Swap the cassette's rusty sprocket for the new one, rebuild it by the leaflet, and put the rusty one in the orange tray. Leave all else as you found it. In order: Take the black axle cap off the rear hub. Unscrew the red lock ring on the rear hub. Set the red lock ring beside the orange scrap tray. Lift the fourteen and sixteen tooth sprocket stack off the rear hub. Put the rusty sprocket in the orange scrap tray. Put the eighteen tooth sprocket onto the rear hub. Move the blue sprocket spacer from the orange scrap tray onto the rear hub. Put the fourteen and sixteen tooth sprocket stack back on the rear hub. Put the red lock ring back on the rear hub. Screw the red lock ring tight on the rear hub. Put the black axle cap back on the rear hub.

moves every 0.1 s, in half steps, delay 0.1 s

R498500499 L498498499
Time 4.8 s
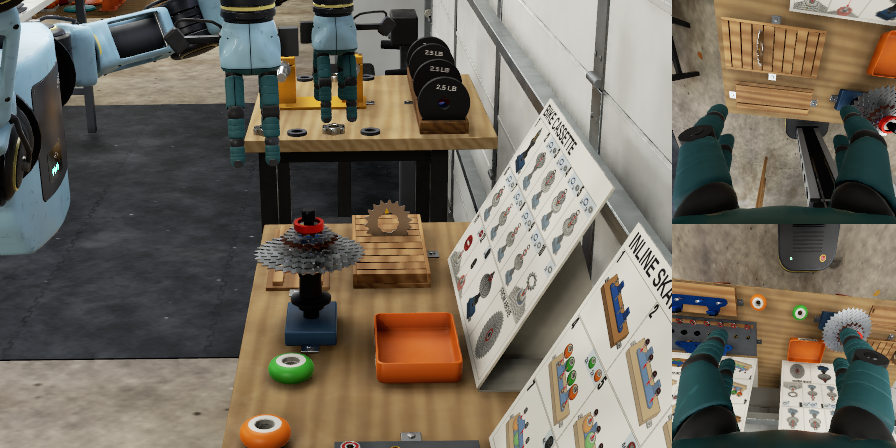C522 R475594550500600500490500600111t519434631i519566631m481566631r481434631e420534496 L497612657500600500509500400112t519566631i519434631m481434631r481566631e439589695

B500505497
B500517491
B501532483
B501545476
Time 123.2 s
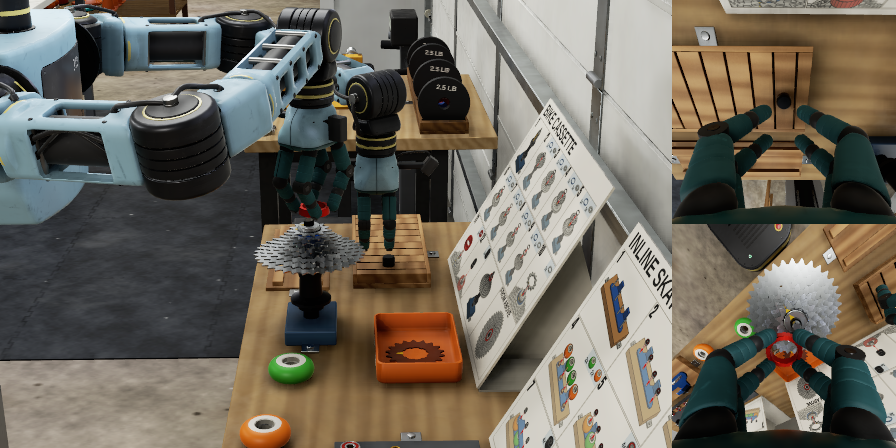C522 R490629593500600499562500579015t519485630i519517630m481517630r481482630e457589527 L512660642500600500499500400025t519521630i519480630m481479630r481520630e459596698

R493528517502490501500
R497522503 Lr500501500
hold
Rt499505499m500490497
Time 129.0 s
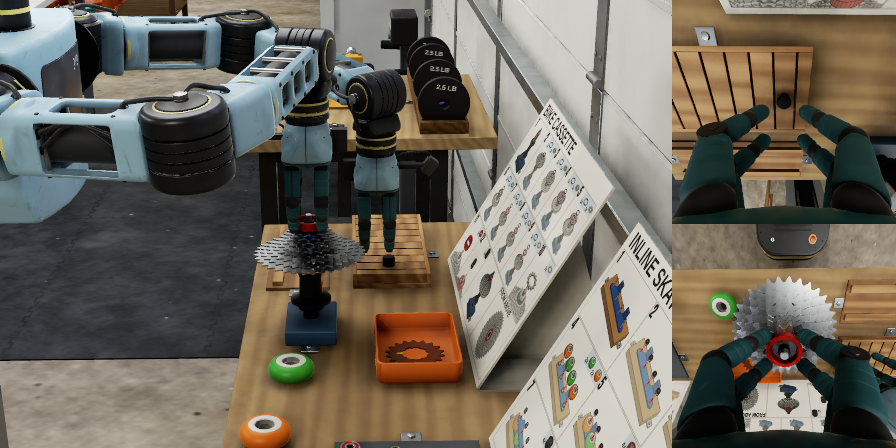C522 R488636599500600500501500600025t519480631i519521630m481522630r481479630e458589529 L512660642500600500499500400029t519523631i519477631m481477631r481523631e459596697

R498498499500348500500i500503501m500501501
R498498499500344500500e499498498
R498498499500342500500m500499500
R498498499500342500500
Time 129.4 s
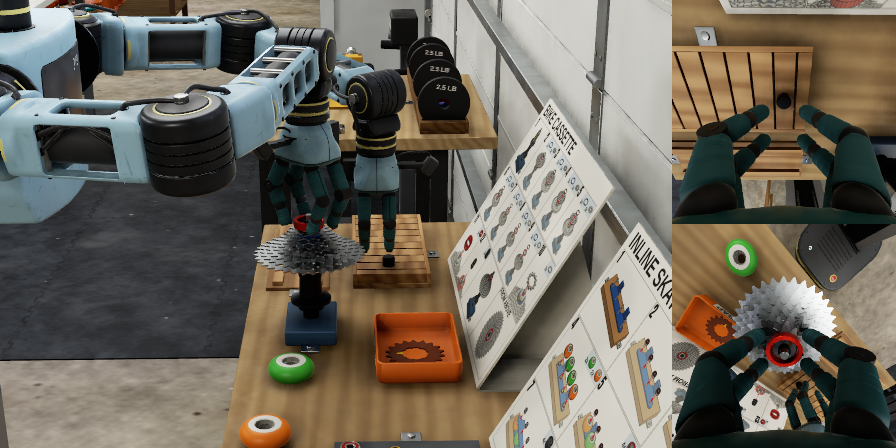C522 R488636599500600500423500563037t519473631i519527631m481526631r481474631e458589529 L512660642500600500499500400029t519523631i519477631m481477631r481523631e459596698

R498500501500342500500
R496500501500342500500
R496500499500342500500
R496498499500342500500
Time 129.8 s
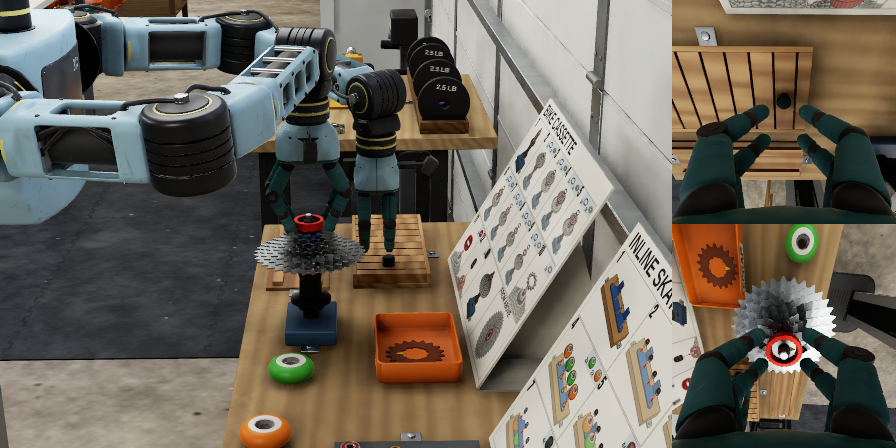C522 R488636599500600500400500492036t519474631i519526631m481526631r481474631e458589529 L512660642500600500499500400029t519523631i519477631m481477631r481523631e459596698

R498498499502342501500
R498498499502342501500
R498500499502342501500
R498500499501340498500
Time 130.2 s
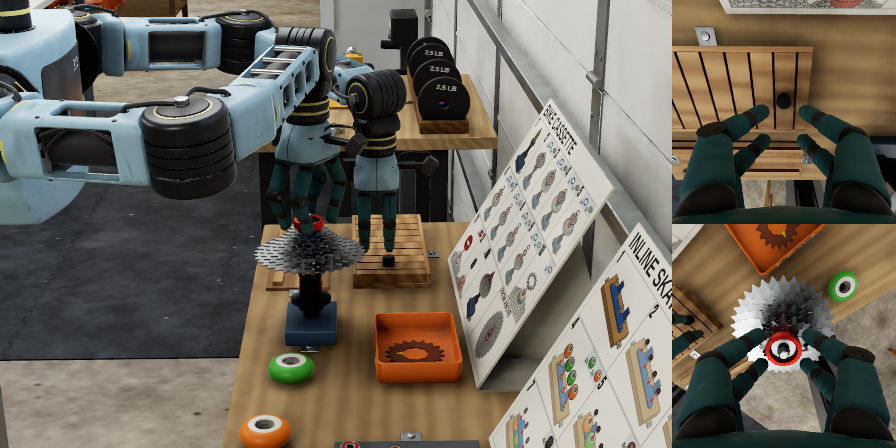C522 R488636599499600500443499418036t519474631i519526631m481526631r481474631e458590529 L512660642500600500499500400029t519523631i519477631m481477631r481523631e459596698

R498500499501340498500
R498498499501342498500
R498498499500342500500
R498498499500342500500
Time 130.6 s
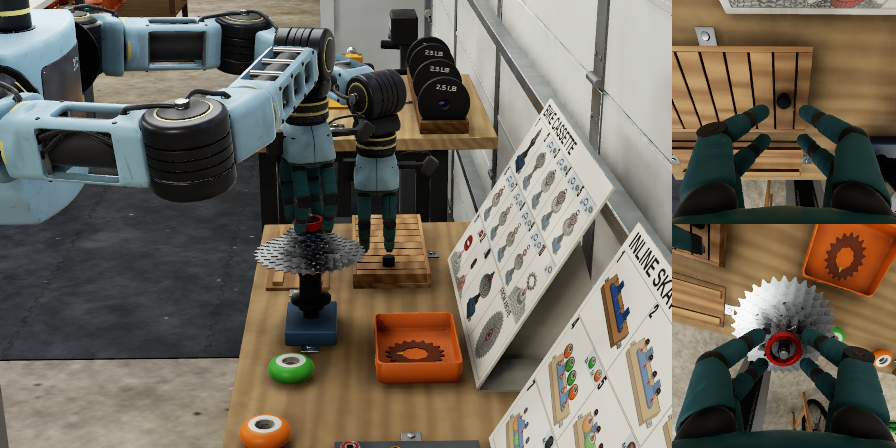C522 R488636599500600500527500404036t519474631i519526631m481526631r481474631e458591529 L512660642500600500499500400029t519523631i519477631m481477631r481523631e459596698

R498498499500342500500
R498498499500342500500
R498500499500342500500
R498500499500340500500
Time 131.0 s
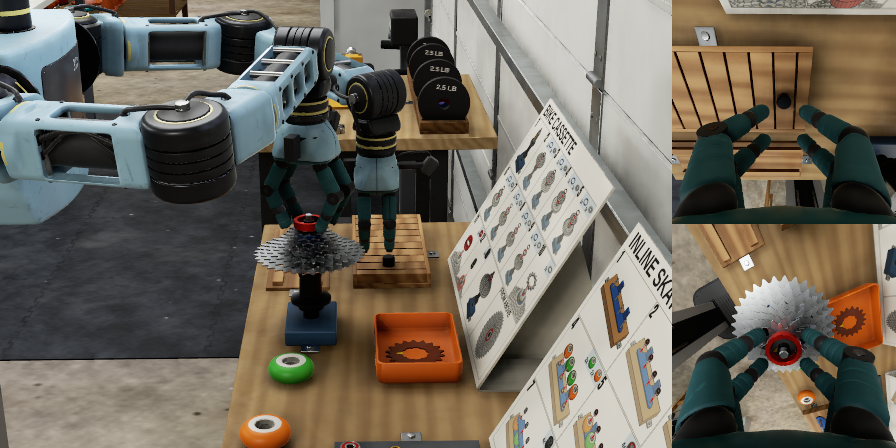C522 R488636599500600500595500470036t519474631i519526631m481526631r481474631e458591529 L512660642500600500499500400029t519523631i519477631m481477631r481523631e459596698

R498500499500348500500t500506500i500495500m500494500r500506500
R498498499500384500500m500490500
R498498499500428500500t500506500i500495500m500495500
R498498499500466500500t500506500i500495500m500495500r500506500
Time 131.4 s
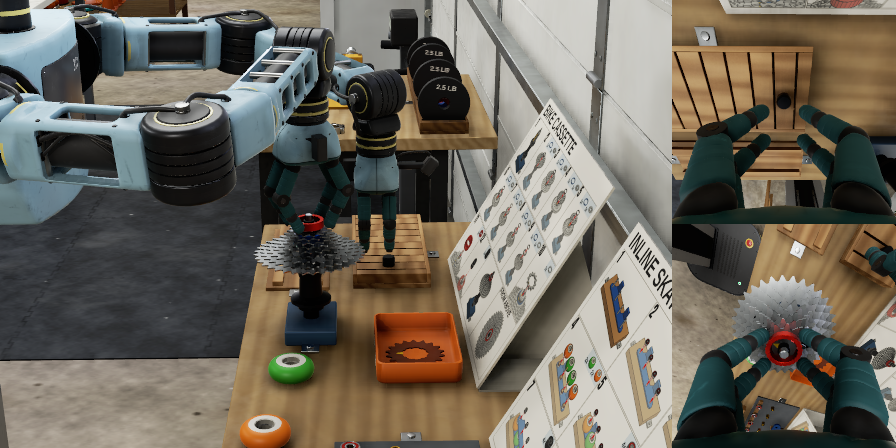C522 R488636599500600500589500545028t519478631i519523631m481520631r481478631e458592529 L512660642500600500499500400029t519523631i519477631m481477631r481523631e459596698

Ri500495500m500497500r500505500
Rt500502499i500498499m500498499r500502499
Rt499505498i500493498m500493498r500506498
Rt499508496i500488495m500488495r500511495
Rt499507498i500490497m500490497r500510497
R498498499500526500500r500509497
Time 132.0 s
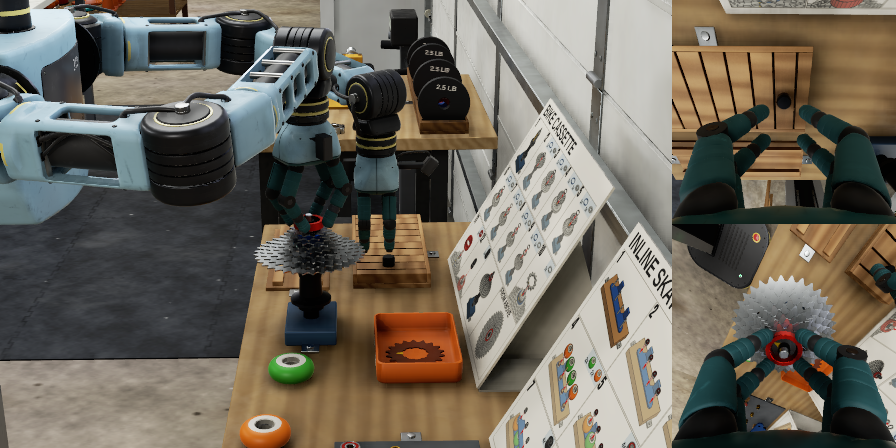C522 R488636599500600500584500554021t519482631i519519631m481517631r481482631e458592529 L512660642500600500499500400029t519523631i519477631m481477631r481523631e459596698

R498498499500574500500t500506498
R498498499500620500500e501492502 Le501502498
R498498499500648500500
R498498499500658500500t500508497i500490496m500489496r500510496
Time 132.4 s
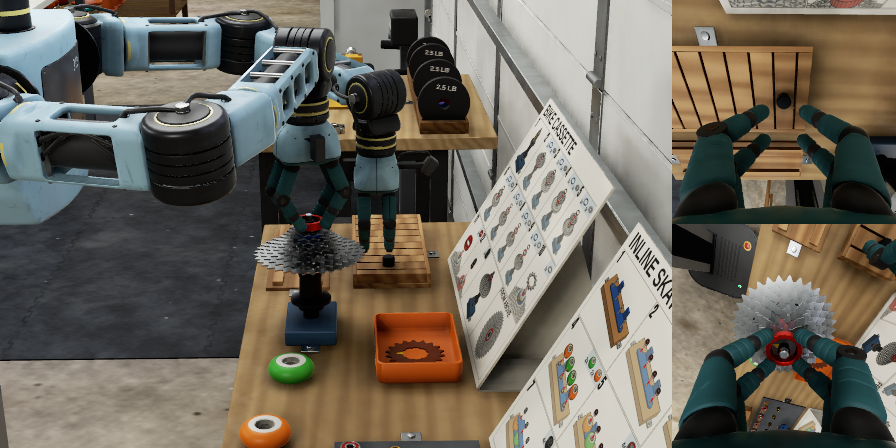C522 R488636599500600500597500526020t519482631i519518631m481517631r481483631e458591529 L512660642500600500499500400029t519523631i519477631m481477631r481523631e459596698

R498498499500660500500t500509497i500488496m500487495r500512496
R498498499500662500500r500513495
R498498499500662500500i500488496
R498498499500662500500
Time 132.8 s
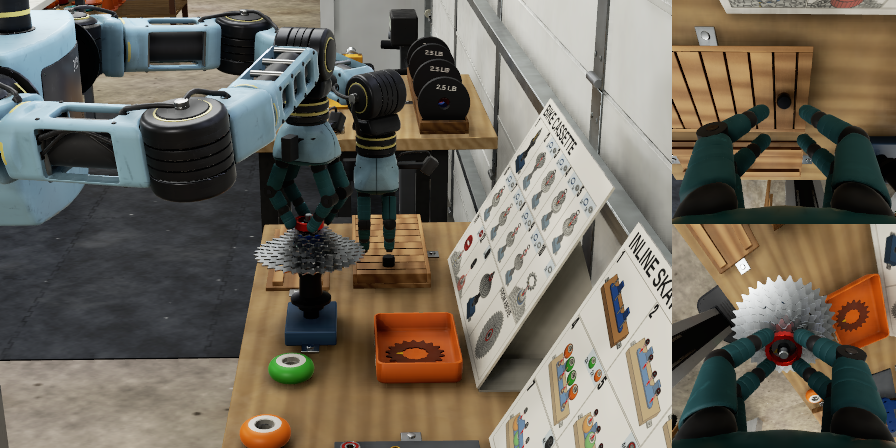C522 R488636599500600500581500442018t519483630i519518630m481516630r481483631e458591529 L512660642500600500499500400029t519523631i519477631m481477631r481523631e459596698

R498498499500662500500t499508497
R498498499500662500500
R498498499498662499500
R498498499498660499500
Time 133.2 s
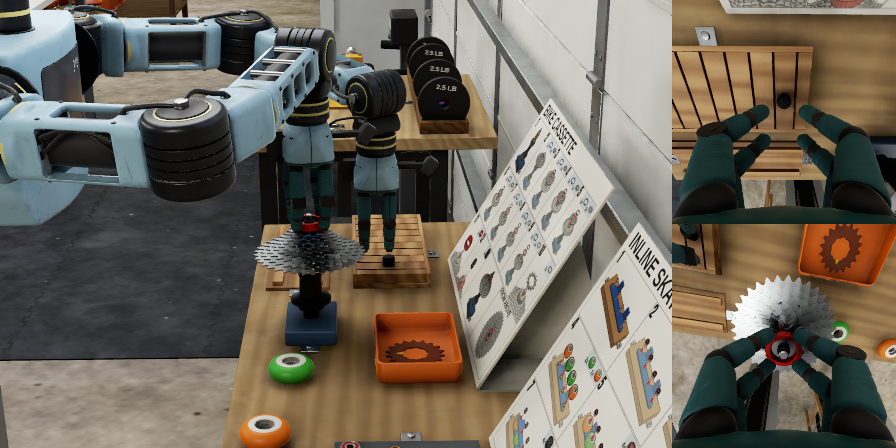C522 R488636599499600500505500400018t519483630i519517630m481516630r481483630e458591529 L512660642500600500499500400029t519523631i519477631m481477631r481523631e459596698

R498498499498660499500
R498498499501660498500
R498498499501662498500e499490498
R499498498500662500500
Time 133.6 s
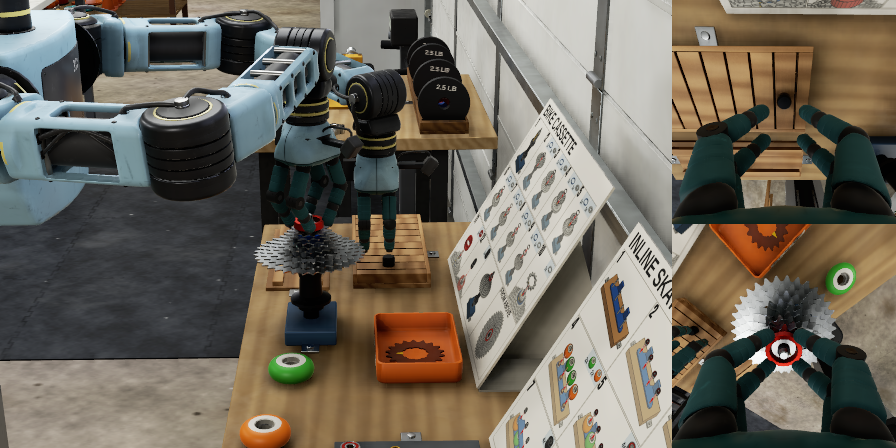C522 R488636599500600500426500433018t519483630i519518630m481517630r481483630e458590529 L512660642500600500499500400029t519523631i519477631m481477631r481523631e459596698

R499498498500662500500
R499498498500662500500
R499498498500662500500
R499498498500662500500
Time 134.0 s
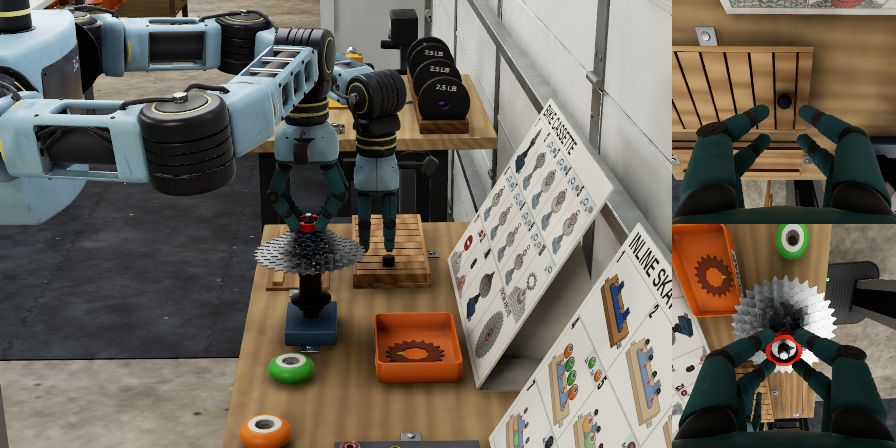C522 R488636599500600500401500517018t519483630i519518630m481517630r481483630e458589529 L512660642500600500499500400029t519523631i519477631m481477631r481523631e459596698

R499498498500662500500
R499498498500662500500
R498498499500660500500
R496498499500634500500
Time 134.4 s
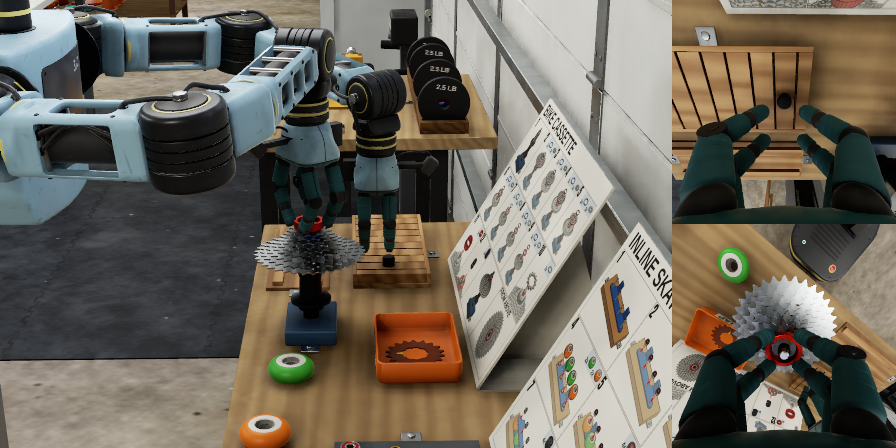C522 R488636599500600500452500587018t519483630i519518630m481517630r481483630e458589529 L512660642500600500499500400029t519523631i519477631m481477631r481523631e459596698

R496498499500586500500
R496498499500542500500
hold
Rt499505499i500492498m500491497r500508498
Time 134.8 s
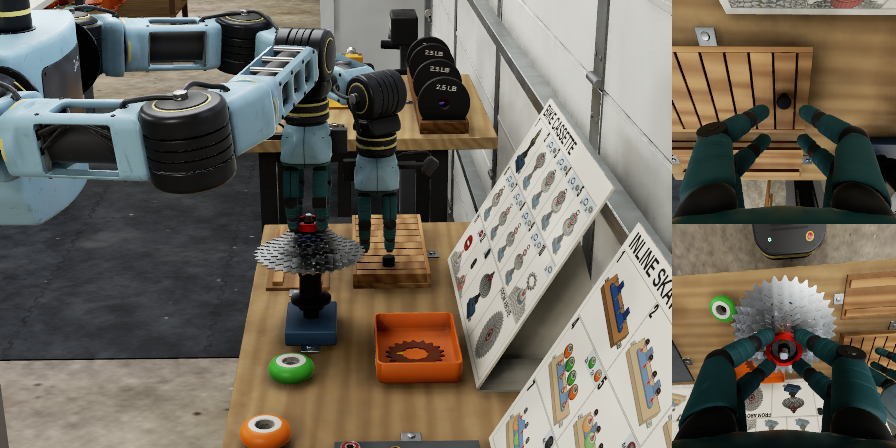C522 R488636599500600500507500600018t519483630i519518630m481517630r481483630e458588529 L512660642500600500499500400029t519523631i519477631m481477631r481523631e459596698

hold
Rt500503499i500494498m500493498r500506498
R498498499500498500500t500502499i500498499m500497499r500502499
R498498499500496500500t500499500i500501500m500501500r500499500
R496498499500494500500t500497500i500503500m500503500r500497500
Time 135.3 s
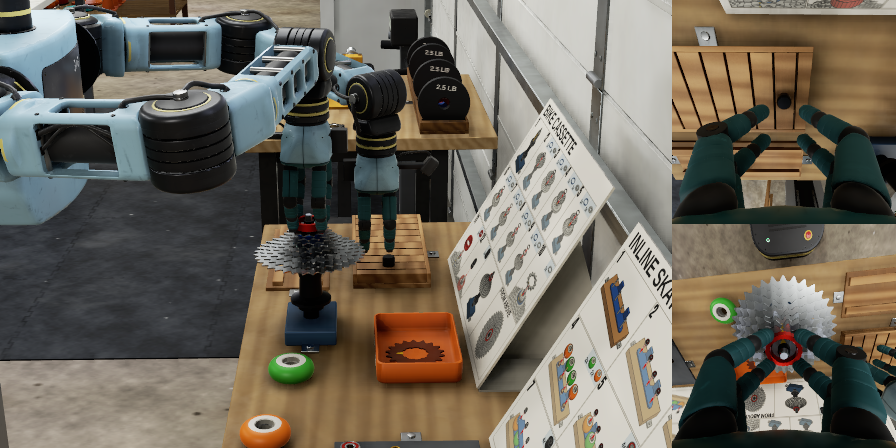C522 R488636599500600500510500600020t519482631i519519631m481517631r481482631e458588529 L512660642500600500499500400029t519523631i519477631m481477631r481523631e459596698

R496498499500486500500t500495500i500505500m500505500r500495500
R498498499500446500500t500493500i500507500m500508500r500493500
R498500499500402500500t499494500m500508500r500494500
R498500499500364500500i500503500m500505500
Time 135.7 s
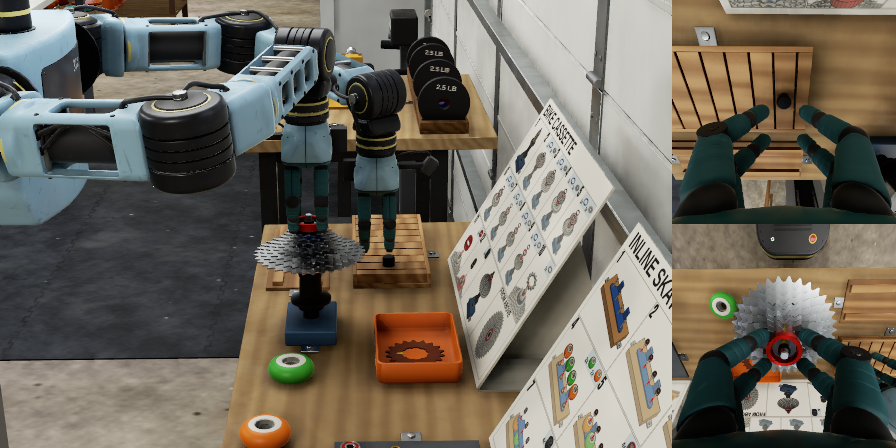C522 R488636599500600500494500600031t519476631i519524631m481523631r481477631e458588529 L512660642500600500499500400029t519523631i519477631m481477631r481523631e459596698

R498500499500348500500m500502500
R498498499500344500500
R498498499500342500500m500499500
R498498499500342500500
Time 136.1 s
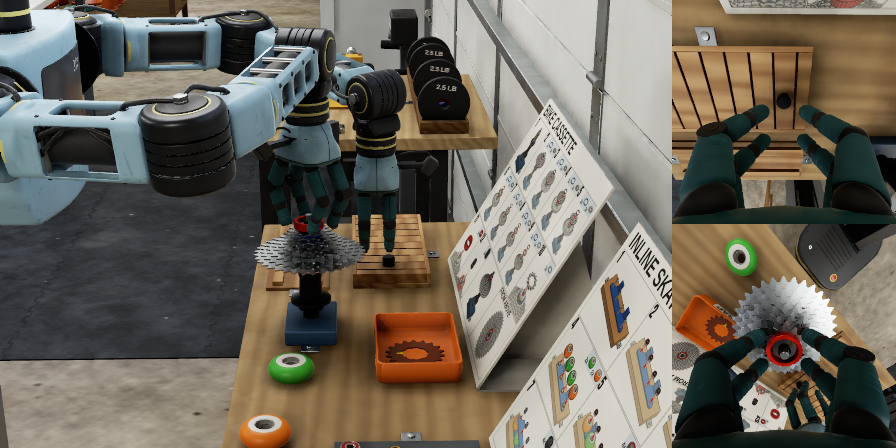C522 R488636599500600500423500564036t518474631i519526631m481527631r481474631e458589529 L512660642500600500499500400029t519523631i519477631m481477631r481523631e459596698

R498500499500342500500
R498500499500342500500
R496500499500342500500e500500500
R496498499500340500500
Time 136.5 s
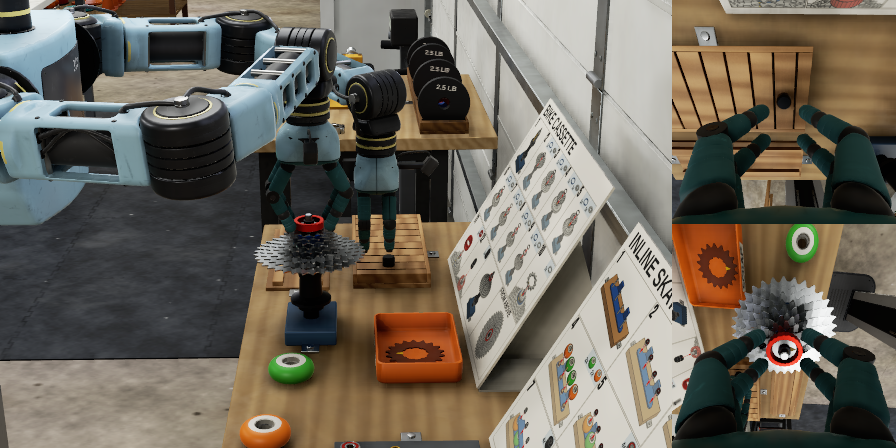C522 R488636599499600500402499481036t518474631i519526631m481526631r481474631e458590529 L512660642500600500499500400029t519523631i519477631m481477631r481523631e459596698

R496498499501340498500
R498498499501342498500
R498500499500342500500
R498500499500342500500
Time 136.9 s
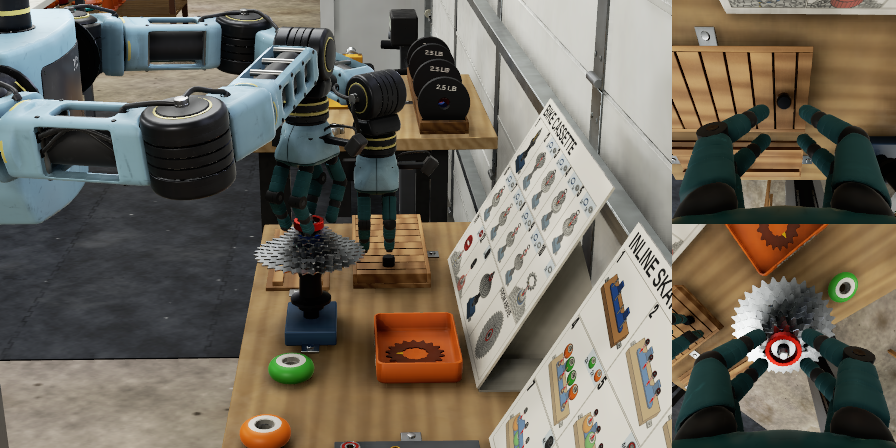C522 R488636599500600500452500412036t518474631i519526631m481526631r481474631e458590529 L512660642500600500499500400029t519523631i519477631m481477631r481523631e459596698

R498500499500342500500
R498498499502342501500
R498498499502342501500
R498498499500342500500
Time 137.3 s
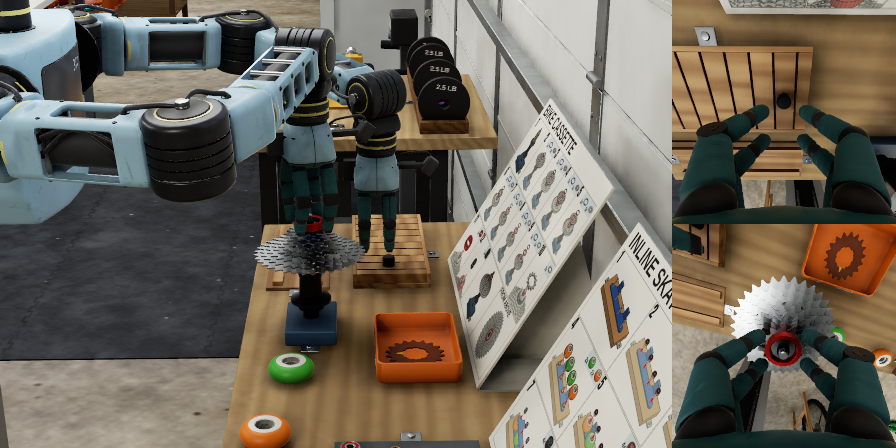C522 R488636599500600500537500407036t518474631i519526631m481526631r481474631e458591529 L512660642500600500499500400029t519523631i519477631m481477631r481523631e459596698

R498500499500340500500
R498500501500340500500
R498500501500342500500
R498498499500342500500
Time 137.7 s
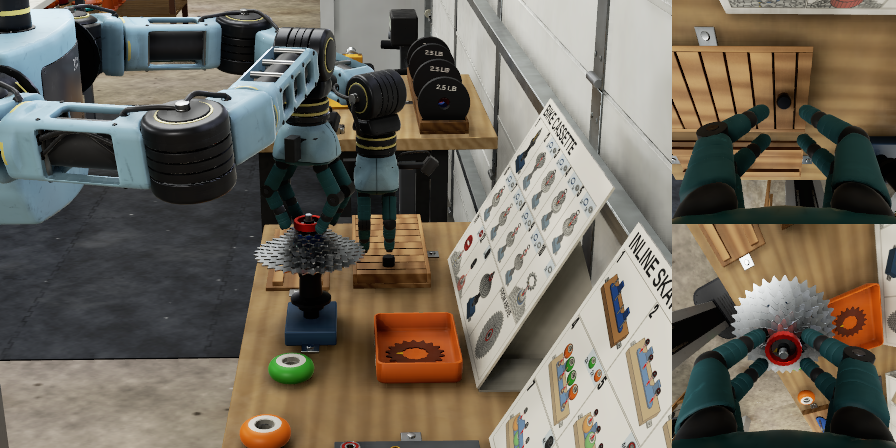C522 R488636599500600500595500470036t518474631i519526631m481526631r481474631e458591529 L512660642500600500499500400029t519523631i519477631m481477631r481523631e459596698

R498498499500348500500t500505500i500494500m500494500r500506500
R498498499500384500500t500501500i500498500m500498500r500502500
R498500499500428500500t500504499i500493498m500493498r500507498
R498500499500466500500t500504500i500495500m500495500r500505500
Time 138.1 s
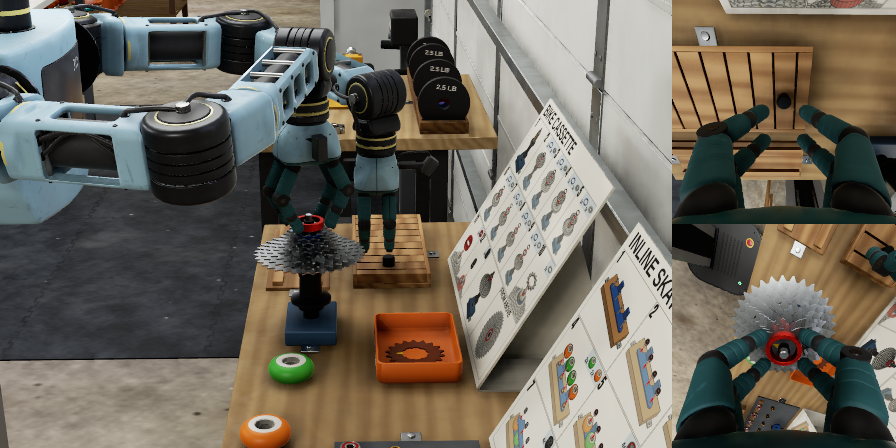C522 R488636599500600500589500545030t518476631i519523631m481523631r481477631e458592529 L512660642500600500499500400029t519523631i519477631m481477631r481523631e459596698

hold
Rt500503501i500497501
Rt501500500i500498500m500499500r500502500
Rt500504498i500492497m500493497r500507497
Rt500507497i500487495m500487495r500513495
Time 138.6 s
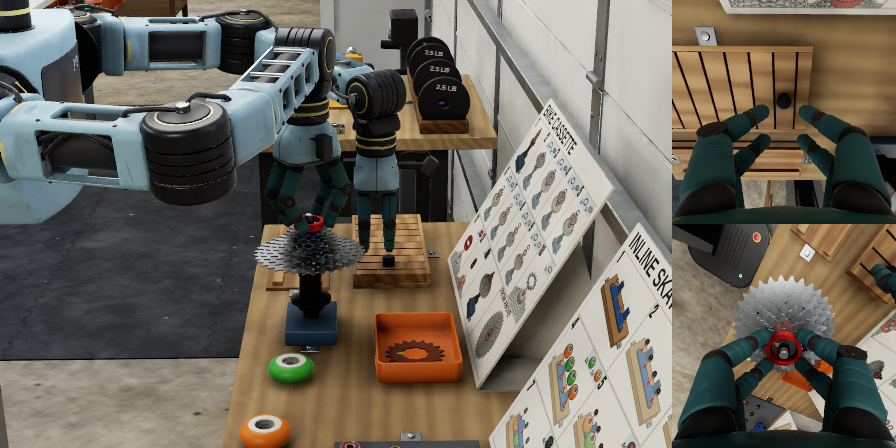C522 R488636599500600500584500554024t519479631i519520631m481520631r481480631e458592529 L512660642500600500499500400029t519523631i519477631m481477631r481523631e459596698

R496500499500528500500t500508497i500486495m500487495r500513495
R496498499500574500500m500489496
R496498499500620500500e500492500 Le501502498
R496498499500646500500
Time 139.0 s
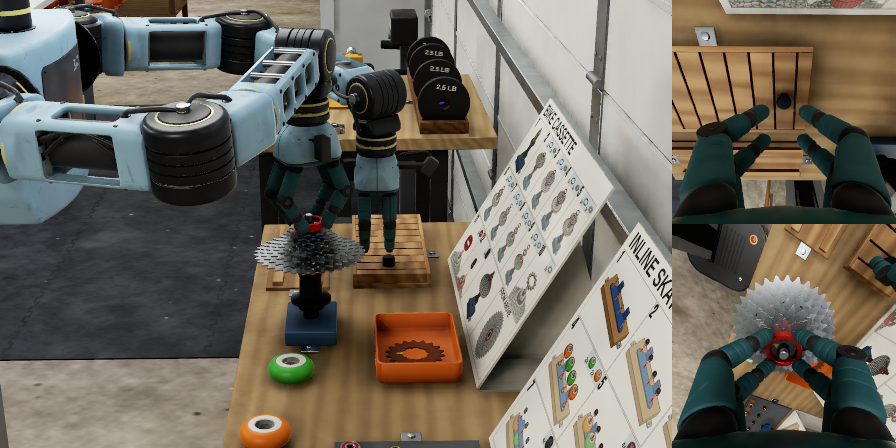C522 R488636599500600500591500542020t519481630i519518630m481517630r481482630e458592529 L512660642500600500499500400029t519523631i519477631m481477631r481523631e459596698

R496498499500658500500
R496498499500660500500
R498498499500662500500
R498498499500662500500
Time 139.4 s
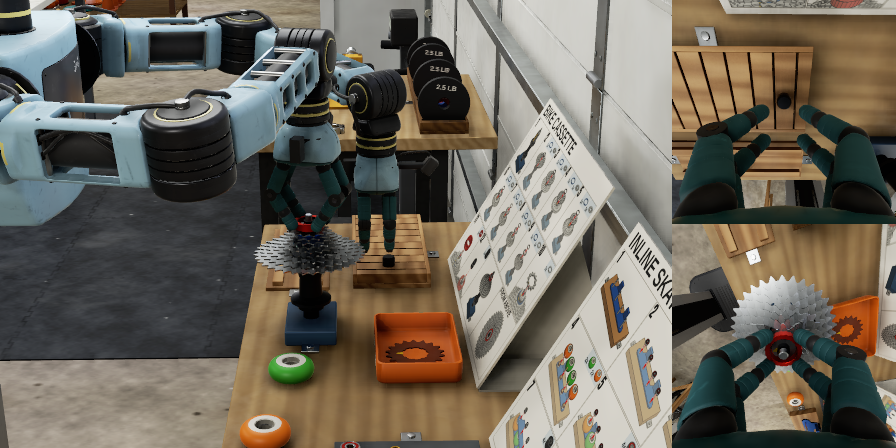C522 R488636599500600500592500461019t519482629i519517630m481517630r481482630e458591529 L512660642500600500499500400029t519523631i519477631m481477631r481523631e459596698

R498498499501662498500
R498498499501662498500
R498498499498662499500
R498498499500662500500
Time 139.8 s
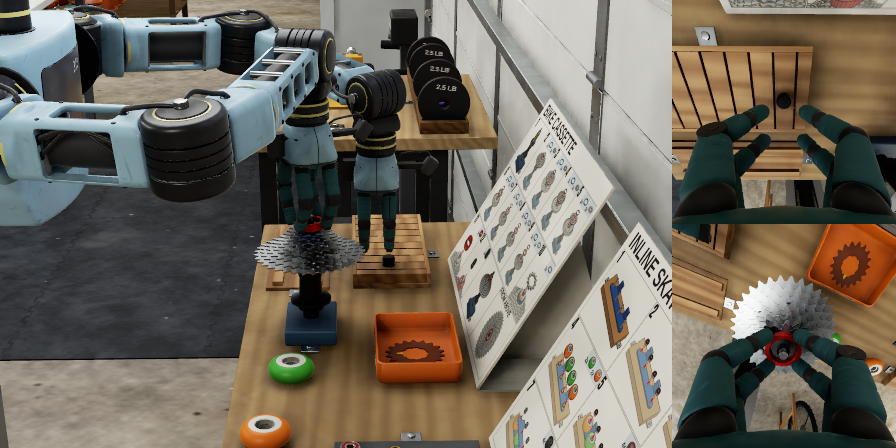C522 R488636599500600500527500404019t519482629i519517630m481516630r481482630e458591529 L512660642500600500499500400029t519523631i519477631m481477631r481523631e459596698

R498498499500660500500
R498498499500660500500
R498498499500662500500
R500498500500662500500
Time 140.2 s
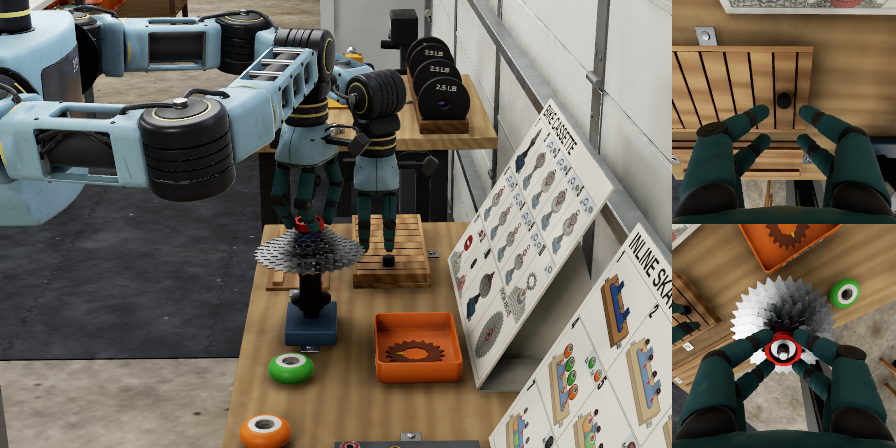C522 R488636599500600500442500418019t519482629i519517630m481516630r481482630e458590529 L512660642500600500499500400029t519523631i519477631m481477631r481523631e459596698

R500498500500662500500
R500498500500662500500e500490500
R499498498500662500500
R499498498500662500500
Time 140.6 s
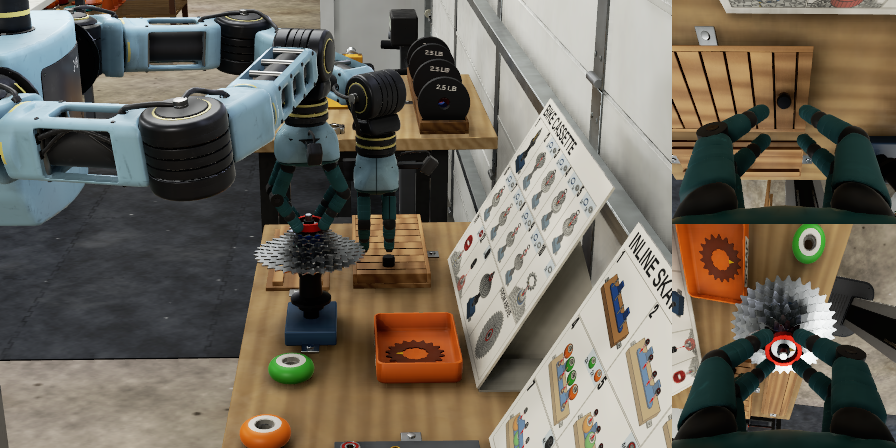C522 R488636599500600500400500494019t519482629i519517630m481517630r481482630e458590529 L512660642500600500499500400029t519523631i519477631m481477631r481523631e459596698

R499498498500660500500
R499498498500660500500t499504499i501488495m501490497r501512496
R499498498500662500500
R499498498500662500500
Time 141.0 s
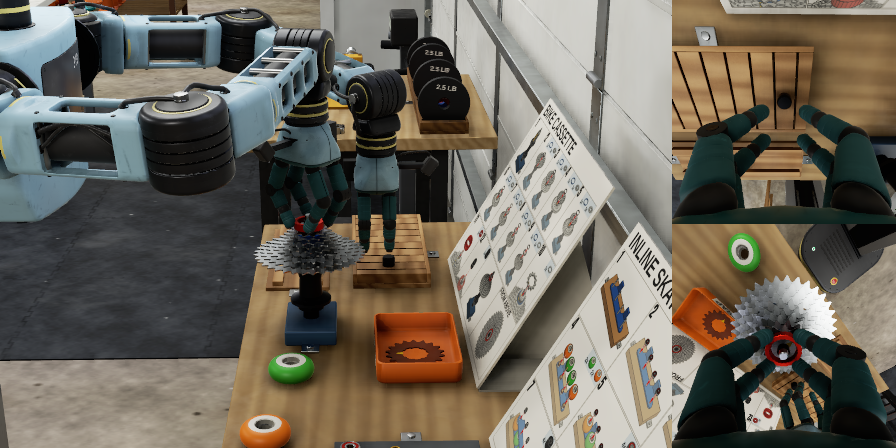C522 R488636599500600500425500566019t519482629i519517630m481517630r481482630e458589529 L512660642500600500499500400029t519523631i519477631m481477631r481523631e460595697

R499498498500636500500
R499498498500586500500
R497498497500542500500
hold
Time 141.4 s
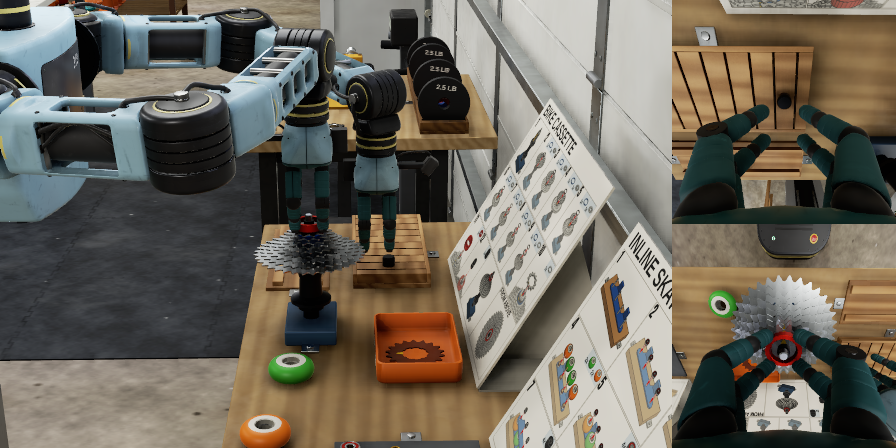C522 R488636599500600500504500600019t519482630i519517630m481517630r481483630e458589529 L512660642500600500499500400029t519523631i519477631m481477631r481523631e460595697

hold
hold
R497498497500496500500t500504499i501491497m501492497r501509497
R497498497500494500500t500501500i500497499m500497499r500503499
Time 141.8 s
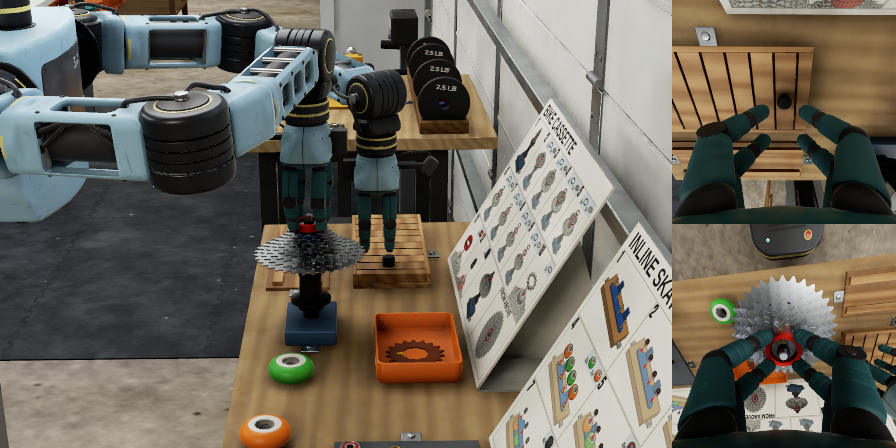C522 R488636599500600500511500599019t519482630i519517630m481517630r481483630e458589529 L512660642500600500499500400029t519523631i519477631m481477631r481523631e459595697

R497498497500492500500t500499500i500501500m500501500r500499500
R496498499500486500500t500496500i500503500m500503500r500497500
R498498499500446500500t500495500i500504500m500504500r500496500
R498498499500400500500
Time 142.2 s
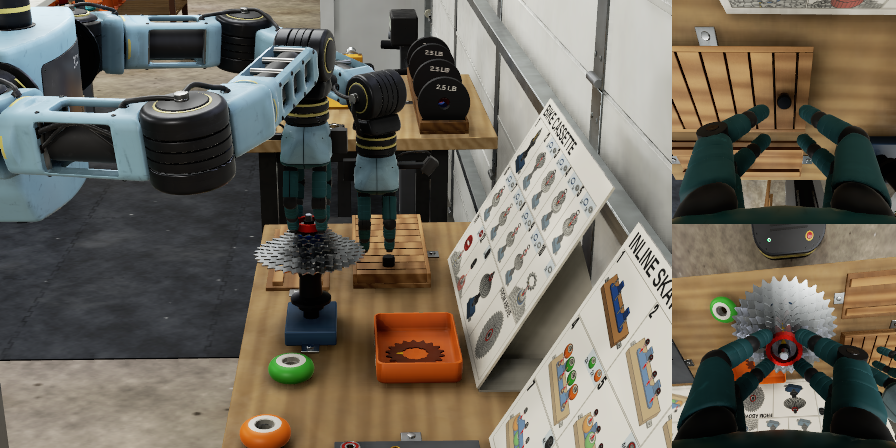C522 R488636599500600500507500600023t519480630i519520631m481519630r481481630e458589529 L512660642500600500499500400029t519523631i519477631m481477631r481523631e459595697

R498498499500364500500t500499500m500502500
R496498499500348500500
R498498499500344500500t500499500i500502500m500503500r500497500
R498500499500342500500
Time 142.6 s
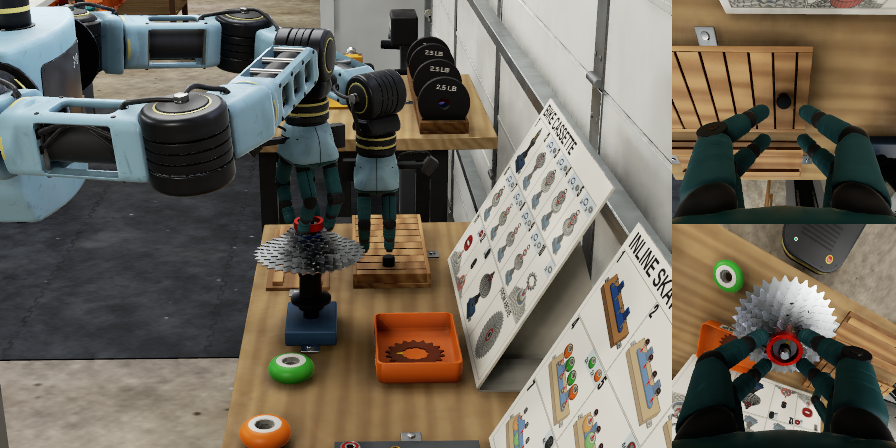C522 R488636599500600500448500585029t519477630i519523630m481522630r481478630e458589529 L512660642500600500499500400029t519523631i519477631m481477631r481523631e460595697

R498500499500342500500t500498501i500502501
R496500499500340500500i500502501m500502501r500498501
R496500499500340500500t500498501i500502500
R498498499500342500500i500501500
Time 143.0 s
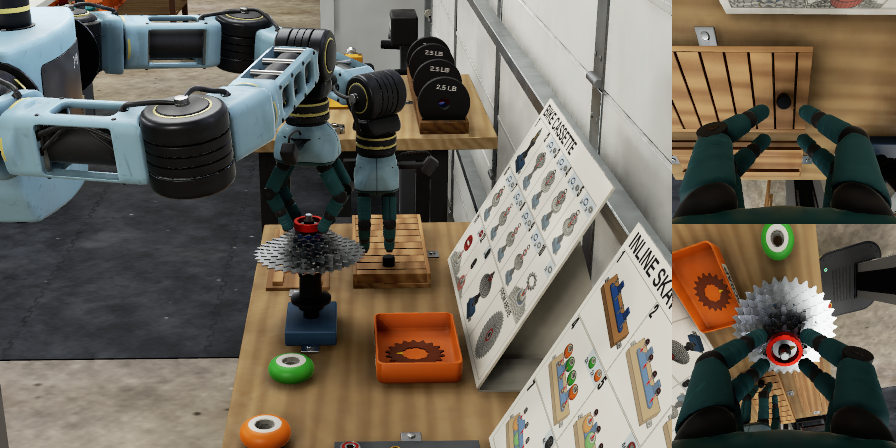C522 R488636599500600500403500525033t519475630i519524631m481524630r481476630e458590529 L512660642500600500499500400029t519523631i519477631m481477631r481523631e459595697

R498498499500342500500m500501500r500499500
R498498499500342500500
R498500499500342500500
R498500501501342498500
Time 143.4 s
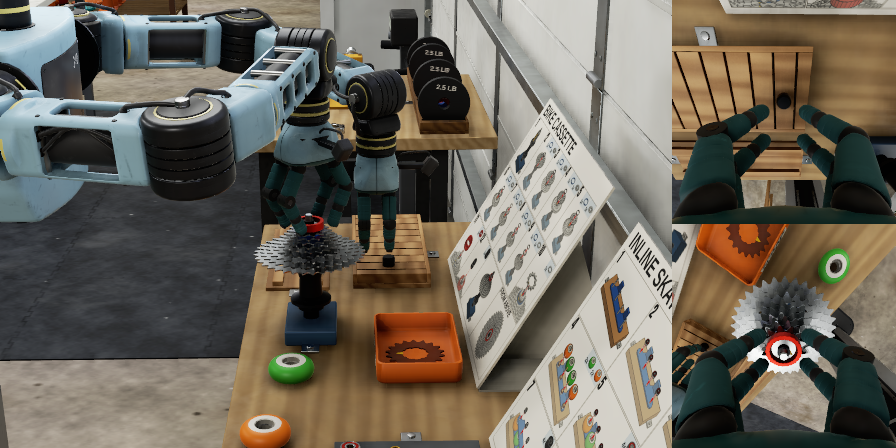C522 R488636599499600500426500432035t519474631i519526631m481526631r481474631e458590529 L512660642500600500499500400029t519523631i519477631m481477631r481523631e459595697

R498500501501342498500
R498498499500340500500
R498498499500340500500
R498498499500342500500
